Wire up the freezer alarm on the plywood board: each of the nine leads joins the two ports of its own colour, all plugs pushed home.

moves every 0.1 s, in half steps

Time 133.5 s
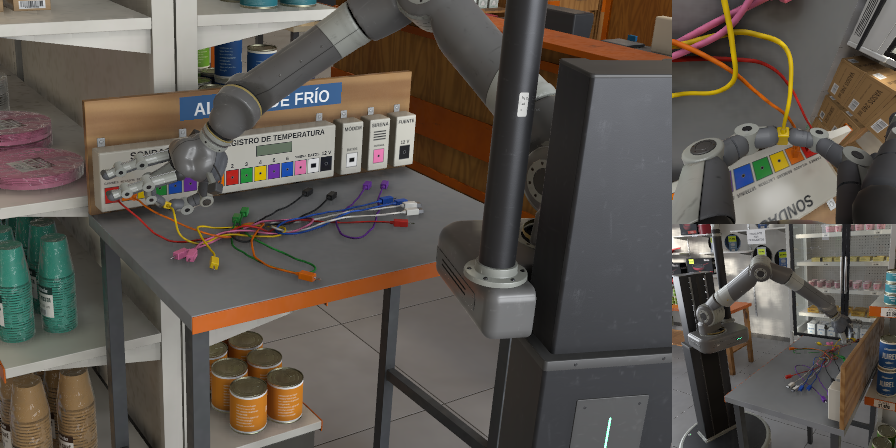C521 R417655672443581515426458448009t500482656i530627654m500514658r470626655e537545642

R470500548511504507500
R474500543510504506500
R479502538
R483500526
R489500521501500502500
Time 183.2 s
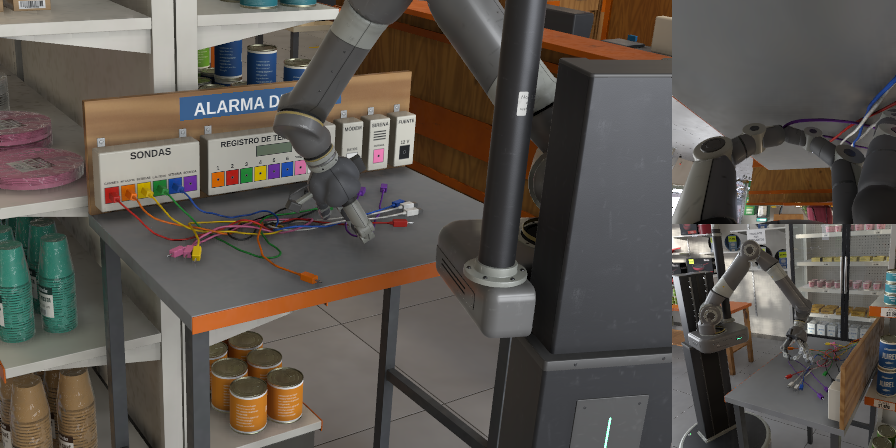C521 R516661661544587523459496591000t500490659i530623659m500508662r470626656e533527604

R524496458500468500500
R526500457500480500500
R523506461
R520512467
R513516478
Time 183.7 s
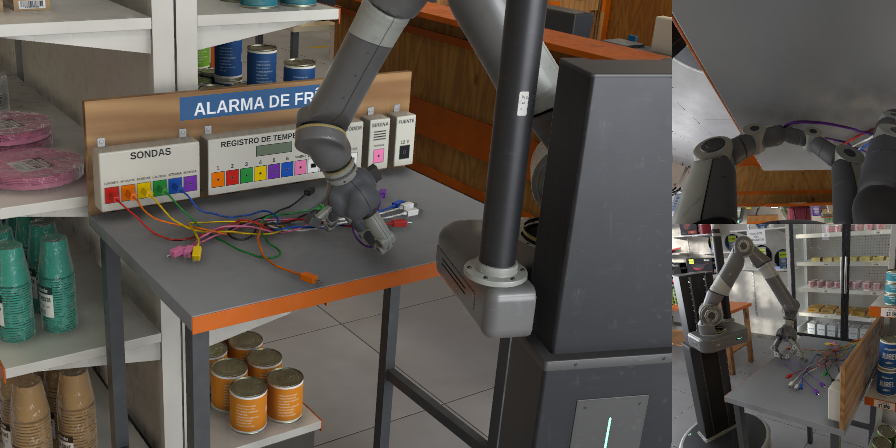C521 R522663651541587529448496585000t500490659i530623659m500508662r470626656e539521597

R508520486499500498500
R503518493
R501512497
R502506499i500507493
R500504500i500507493
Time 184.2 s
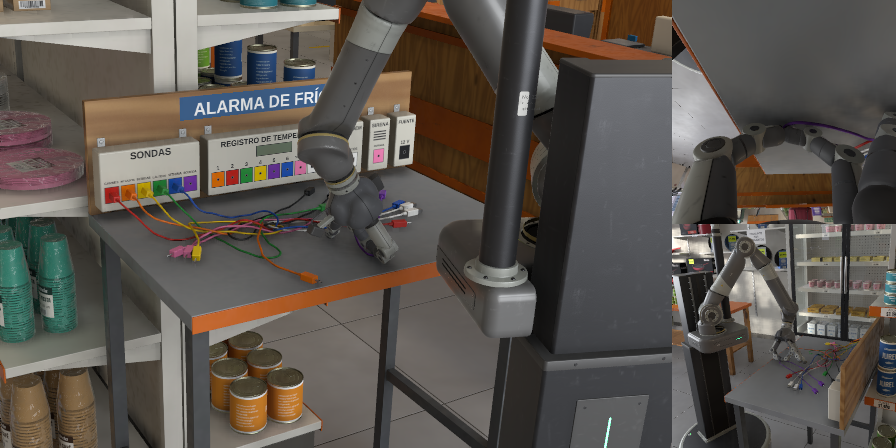C521 R523666650541587529448496585000t500490659i530625656m500508662r470626656e537522597

Ri500507493
hold
Rt500497499i500500501m500503498r500499501
Rt500487500i500496504m500513498
Rt500483499m500518498
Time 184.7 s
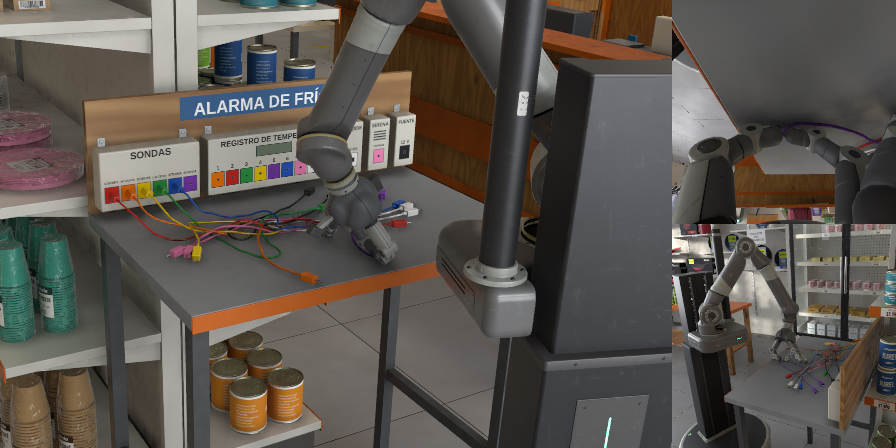C521 R523666650541587529448496585008t500483658i530628654m500515660r470625656e536523597

Rt500489500i500498502m500512500
Rm500504500
Rt500499500
Rt500501500
Rt500501500
R500496500i500498502
R500488500
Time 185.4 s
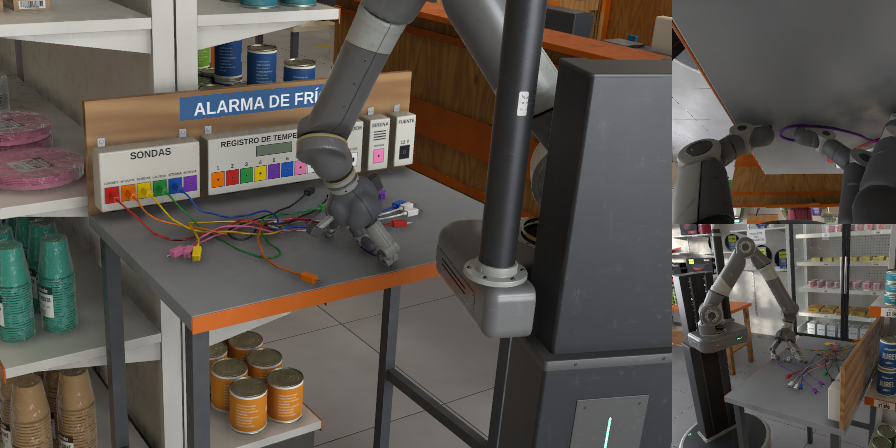C521 R523666650541587529448496585023t500476658i530627655m500522660r470625657e536522597

R503480501i500496503
R503466501i500498502
R500452500
R500442500i500501499
R500442500
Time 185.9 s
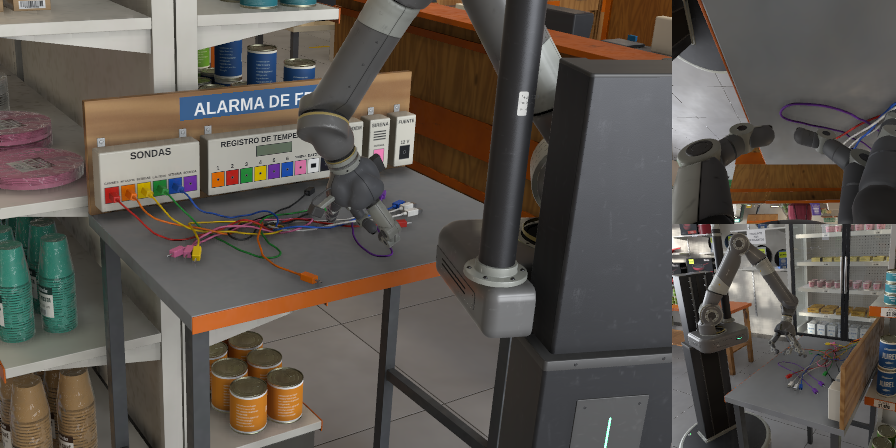C521 R523655650541587529448496585023t500476658i530624657m500522660r470625657e545517595

R500454500
R500470500i500503497
R500486500
hold
hold
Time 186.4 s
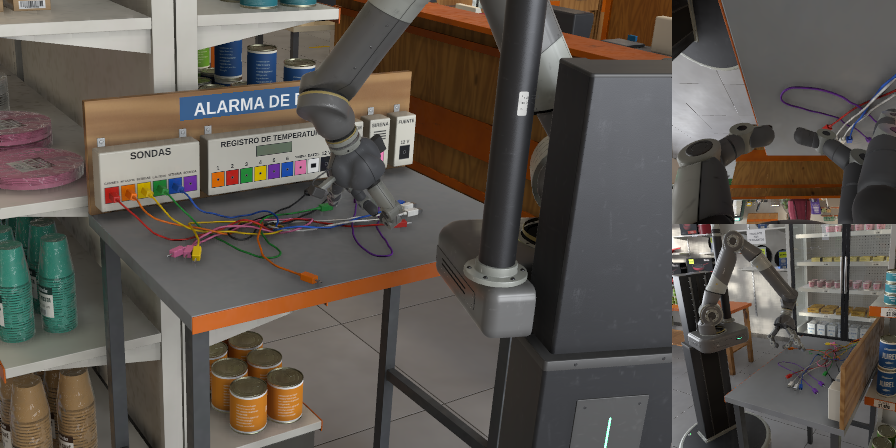C521 R523647650541587529448497585023t500476658i530622660m500522660r470625657e551514594

hold
hold
R499496517500494500500
R496490537500486500500
R495484561500476500500
R492480584500468500500
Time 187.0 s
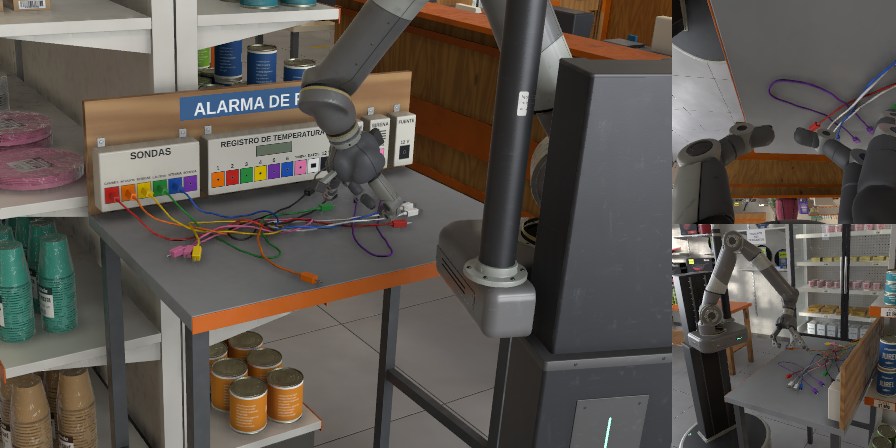C521 R522645658538587533439497579023t500476658i530622660m500522660r470625657e551514596

R490480604500460500500
R486482618501454502500e505502520
R487488619501454502500
R487494619503452501500
R486504622503452501500
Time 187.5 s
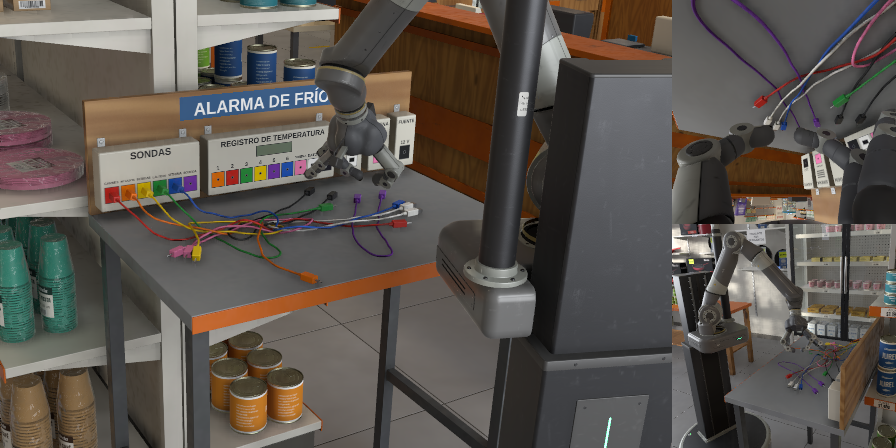C521 R518642690521587545412497547023t500476658i530622659m500522660r470625657e552515604

R487510619501452502500
R487514610501456502500
R490514597501462502500
R493512570501472502500
R493508544502482503500
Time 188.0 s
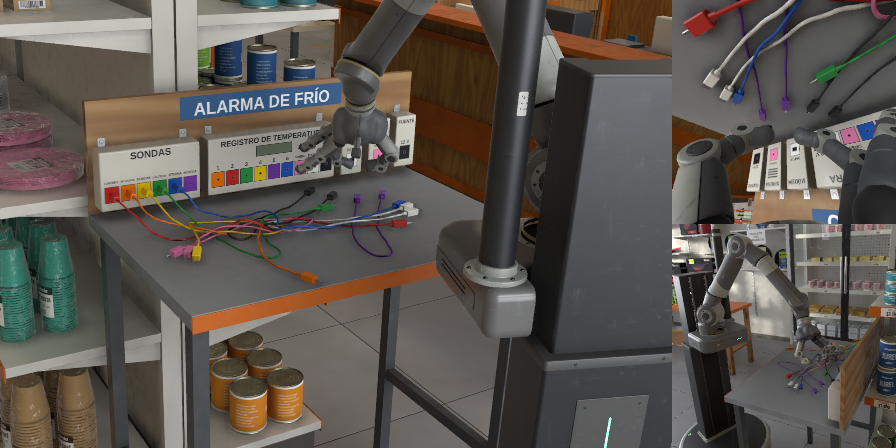C521 R514645718504587549401498512023t500476658i530622659m500522660r470625657e552520620

R496502521
R499500505501498502500
hold
hold
hold
R502500499
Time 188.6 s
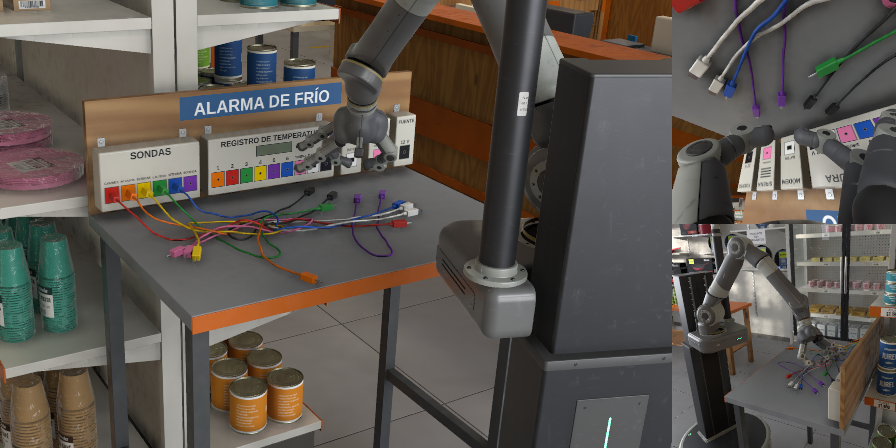C521 R513645720501586550400496508023t500476658i530622659m500522660r470625657e553521622

R501506502
R501516506
R503532512
R501548518
R502554520
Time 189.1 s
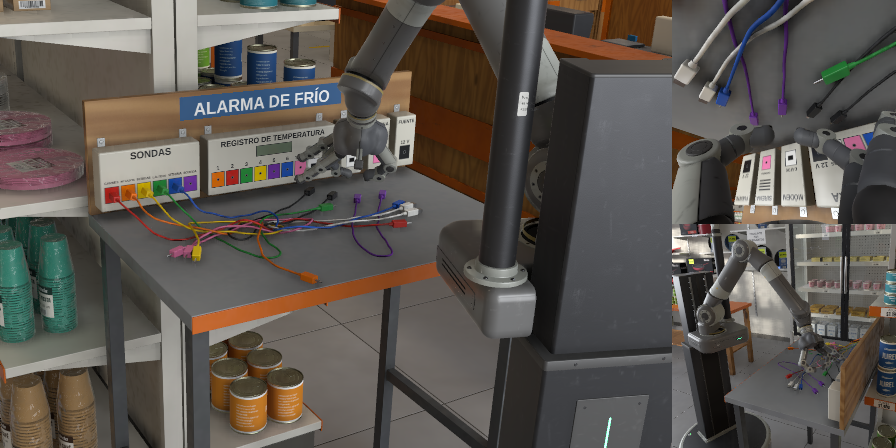C521 R514654723501587550400496508023t500476658i530622659m500522660r470625657e549525626

R503554517500502500500
R503546512
R500538507
R499530503
R502524499
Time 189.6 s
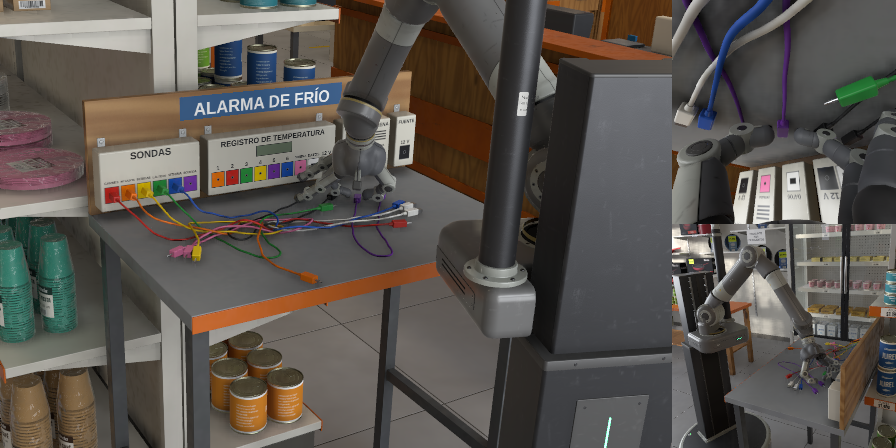C521 R514665726501587550400496509023t500476658i530623658m500522660r470625657e542532631

R501518497i500504496
R498516497i500502498
R496512498
Ri500501498
hold
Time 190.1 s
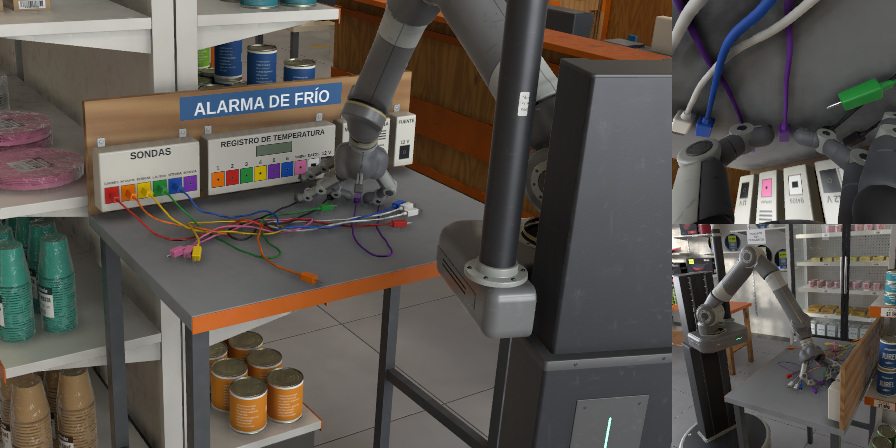C521 R514666726499587550401493509023t500476658i530625657m500522660r470625657e542532632

hold
Ri500501497
Rt500505500i500501499m500496500
hold
Rm500496500
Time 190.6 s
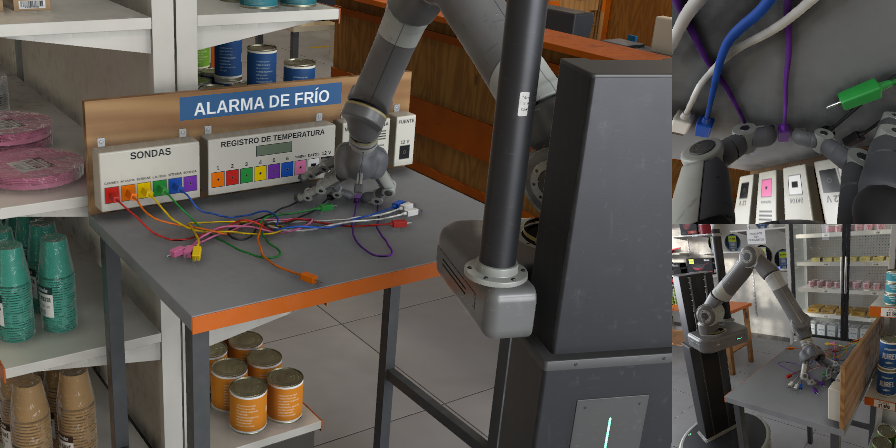C521 R514666726498587550401493509016t500480658i530624657m500519660r470625657e543532632

Rt500503500m500496500
Rt500503500m500496500
Rt500503500m500496501
Rt500503498i500499500m500494497r500499501
Rt500512493i500497503m500480488r500496504
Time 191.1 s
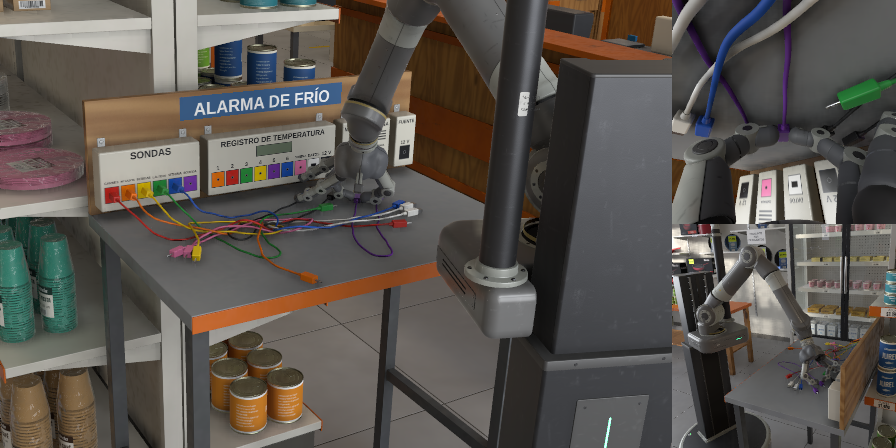C521 R514666726498587550401493509010t500482658i530624658m500515660r470625657e542532632

Rt500520487i500494505m500469478r500493506
Rt500522485i500490508m500467475r500492507
Ri500491508m500467475r500492506
Rt500522485i500493506m500466475r500492506
Ri500493506r500492506
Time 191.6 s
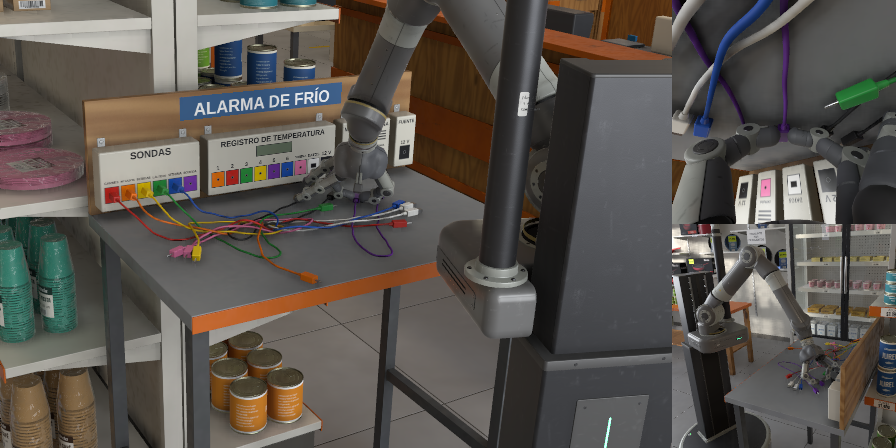C521 R514666726498587550401492509008t500483658i530624658m500514660r470613667e543532632

Ri500492507r500492505
hold
Rt500523484i500503497r500513490
Rr500518487
Rr500516487
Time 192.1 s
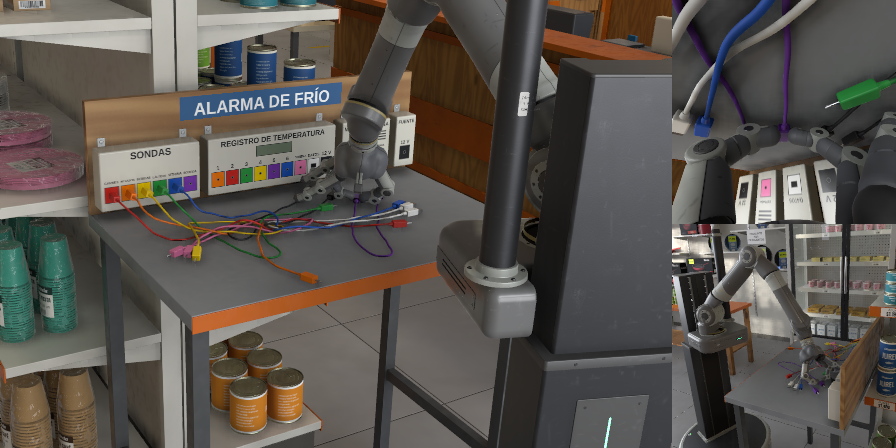C521 R514666726498587550401493509008t500484658i530624657m500515660r470621660e543532632

Rm500465474
hold
Rr500505496
hold
hold
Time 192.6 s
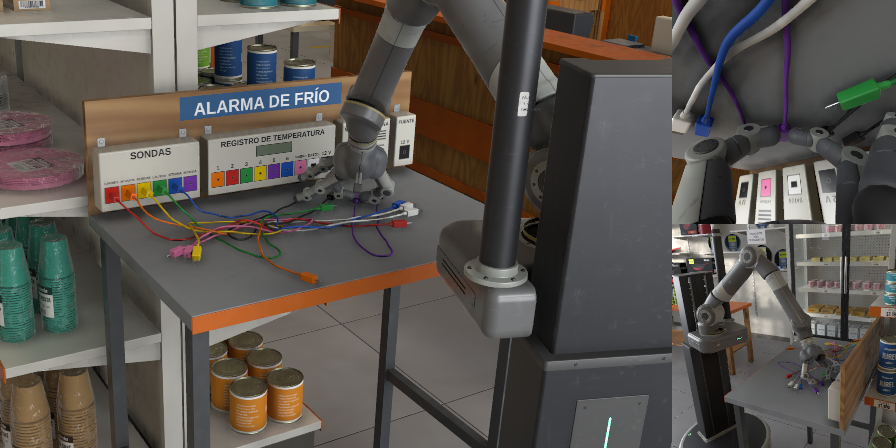C521 R514666726499587550401494509008t500484658i530625657m500515660r470625656e542532632

hold
hold
R498502497
R498494497
R497474490
R493452481501496497500
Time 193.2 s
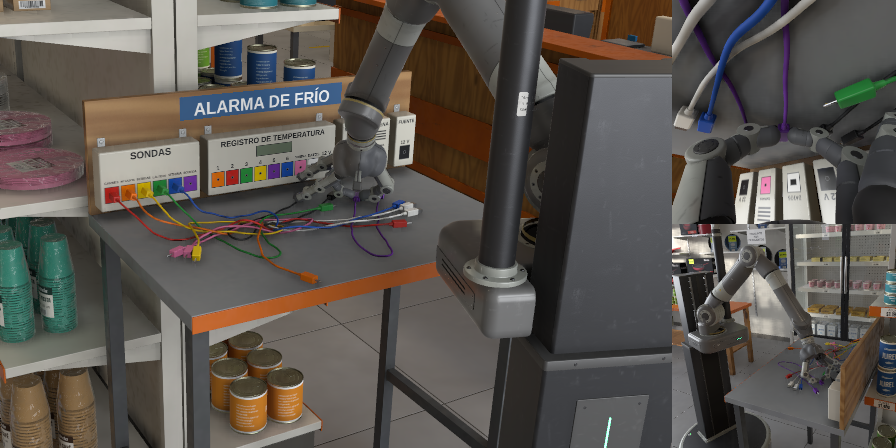C521 R514664725500587550401495509008t500484658i530624657m500514660r470626655e543531630

R483436464501492502500
R474432445499488505500
R460434428498484508500
R448440417497480511500
R437454414495476512500
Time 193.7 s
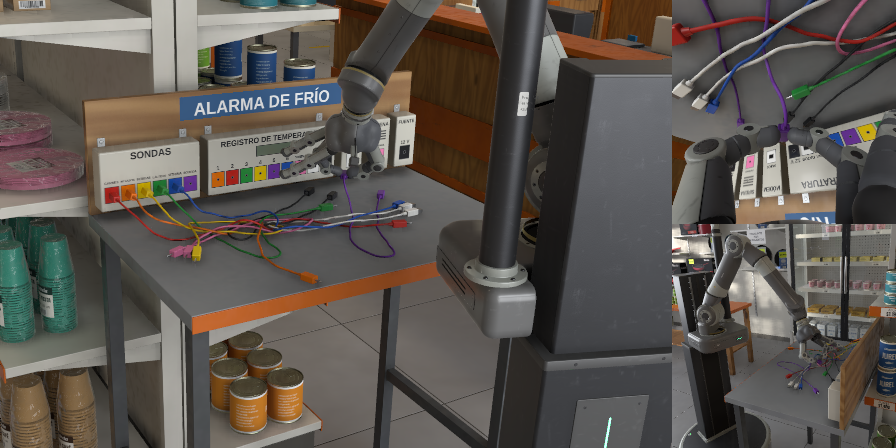C521 R504646708488586549401489496008t500484658i530624657m500514660r470626655e555518617

R426468418494474513500
R413484424493474516500
R404496429493472516500
R396500439491470517500
R390504449491470517500
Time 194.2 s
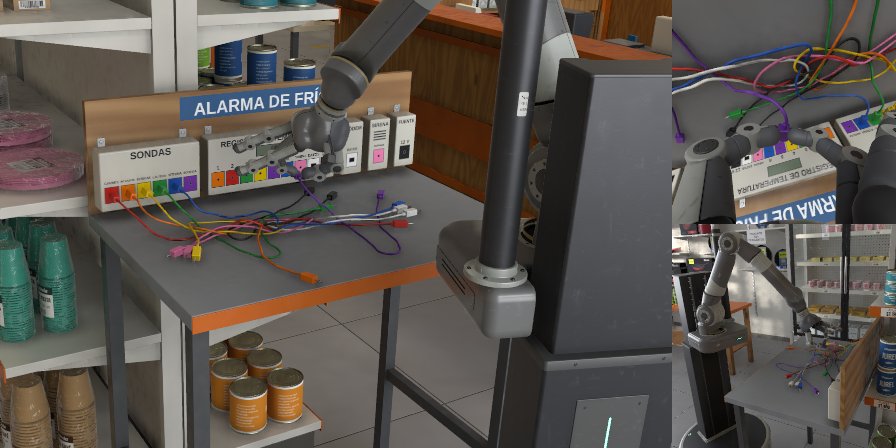C521 R479641687465586538408475471008t500484658i530624657m500514660r470626655e561515616

R387510463490472515500
R384516473490474515500
R390524491490476515500
R399530502491478512500
R422534509494484510500
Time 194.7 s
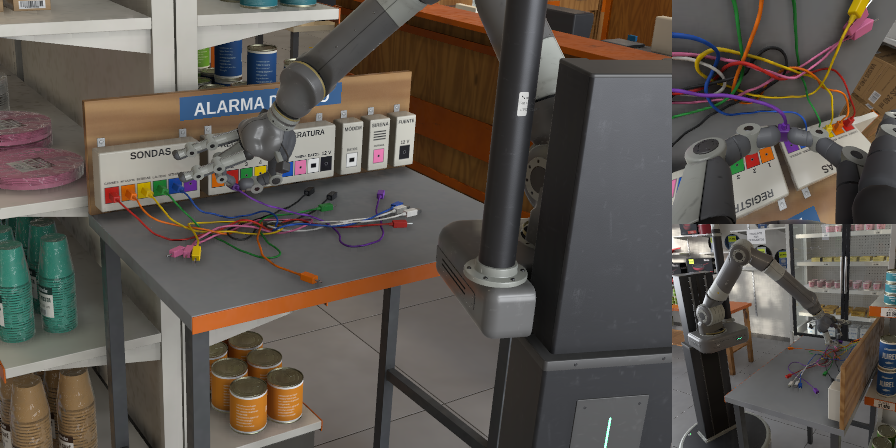C521 R449646680448583520420462453008t500484658i530624657m500514660r470627655e556527636

R447536513497490507500
R471528510
R489520509
R498510504499500503500
R501504502
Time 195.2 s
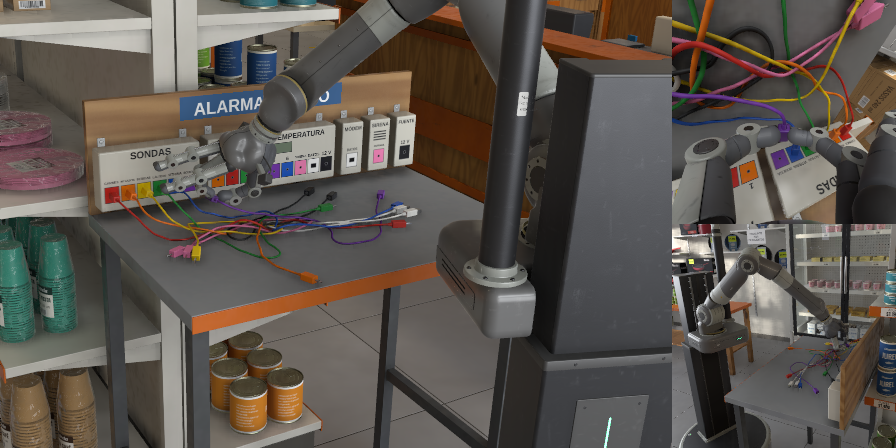C521 R441653682445582516424459450008t500484658i530624658m500514660r470627655e552535643

hold
hold
R500500500
hold
R494500510501500502500
R485502525505500504500
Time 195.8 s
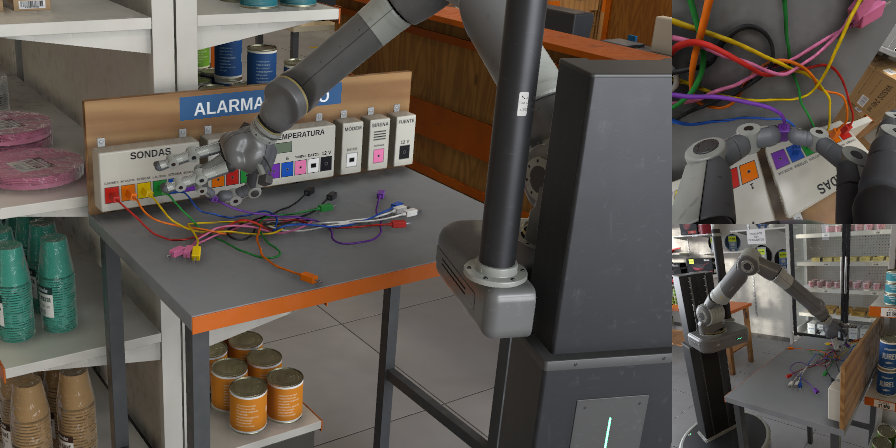C521 R440653683444581516424458450008t500484658i530624658m500514660r470627655e552536644

R476504538508500505500
R471504545510500506500
R471502545511500507500
R475502540508500505500
R481500530504500502500
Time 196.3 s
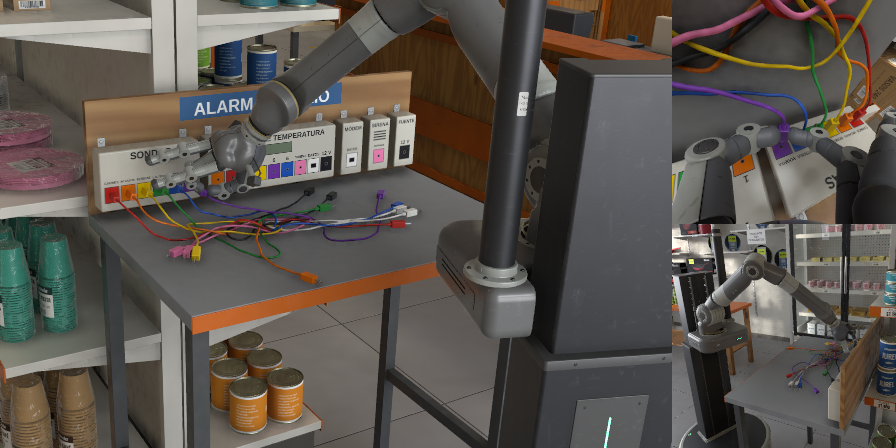C521 R433654695441577522426459446008t500484658i530624658m500514660r470627655e547542647

R487500524
R490498518
R492498514501500502500
R493500511
R492498514
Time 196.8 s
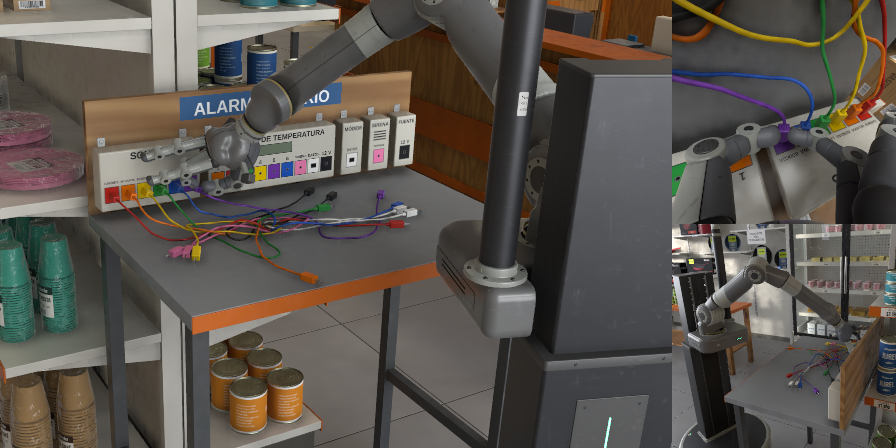C521 R430654700440577523427459446008t500484658i530624658m500514660r470627655e546546650

R490498518
R487498522
R486498523
R485498525
R487498522
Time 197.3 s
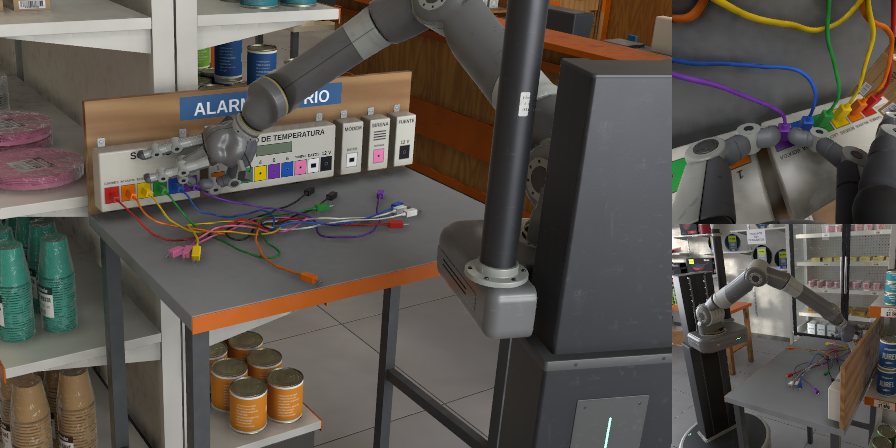C521 R428654702440577523427459446008t500484658i530624658m500515660r470627655e546549652

hold
Rr500499501
hold
Rr500498502
Rt500512493i500501499m500480489r500499501
R488500519t500499500i500501500m500499500r500500499
R490500518t500498500m500501500r500500499
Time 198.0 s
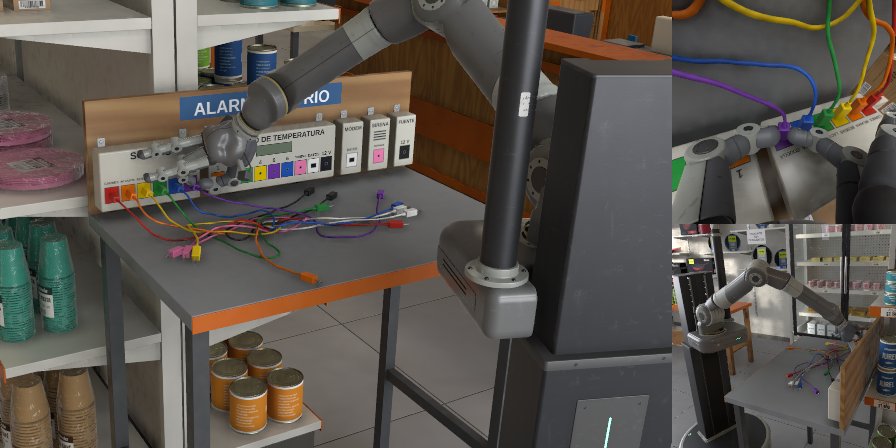C521 R428654703440576523427459445008t500483658i530624658m500514660r470626655e546549652

R493502511t500497500m500503501
R499502505t500496500m500504500r500499502
R501502502t500494500m500506500r500499502
R502498499m500506500r500498502
R502494496t500497500m500504500r500498502
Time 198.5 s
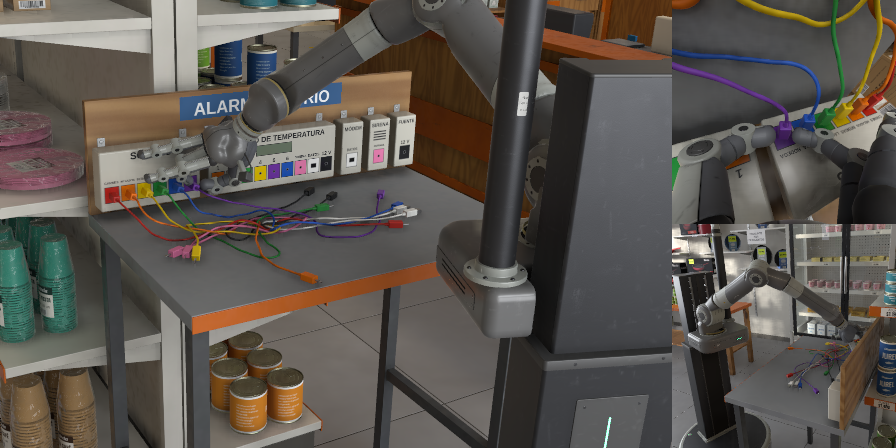C521 R428654703439576523428459444021t500477657i530624658m500521660r470626655e546549652

R507490491m500501500r500497502
R512486486r500497503
R518474475496504498500m500499500r500497503
R522464466499506498500r500505496
R525466460501514497500r500504496
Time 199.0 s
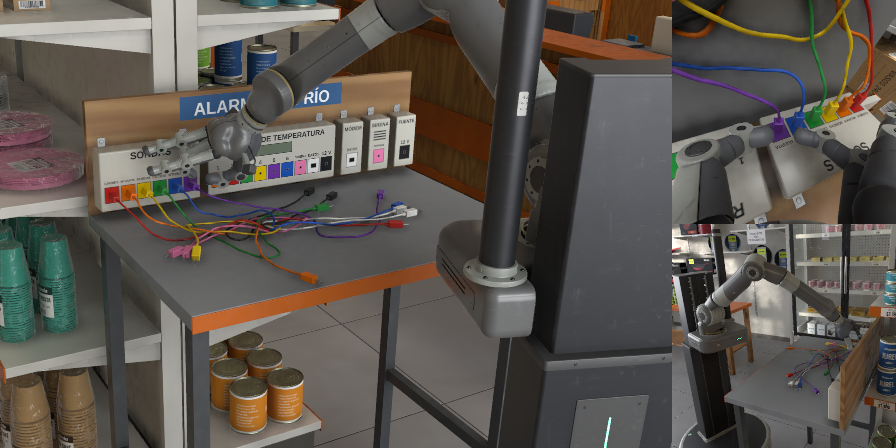C521 R432648698440576524426459447023t500476657i530624658m500522660r470621660e548541646

R525474460500522496500r500503497
R523478461500526496500r500503497
R523482465501528495500e465460402
R522488471501530495500e465472409
R520494474501530495500r500504496e462482416
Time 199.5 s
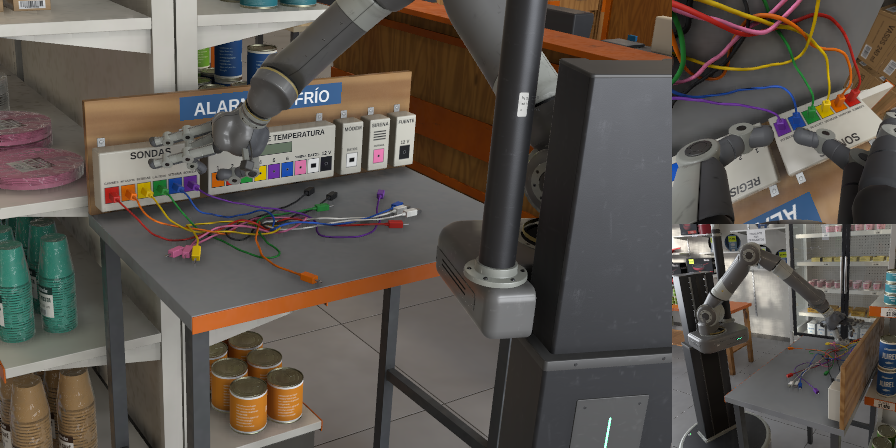C521 R439642688450578538414461467023t500476657i530624658m500522660r470622659e540528622

R518496475501530495500e466490423
R516496476501530495500e471496431
R518496475500532493500r500503497e474498441
R528498460499548491500e475500438
R537498445498566489500r500503497e468508431
